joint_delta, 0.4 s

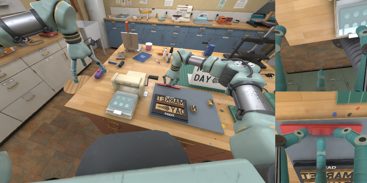R joints 88 38 -99 68 -116 95 -36, 603 -303 47, 0 0 -100, -79 -61 0, 40, tips 0 -38 147, 32 19 147, 7 -4 132. L joints 111 37 -96 88 -114 120 -80, 531 217 264, 0 0 -100, 0 -100 0, 142, tips 0 82 147, 71 -41 147, -71 -41 147. Torso joints 388. Base. Camera 105 -7 560, 66 -6 -75, -9 -100 0

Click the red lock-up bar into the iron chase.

R491498501495499491502501t500500500i500500500m500500501 B500500500
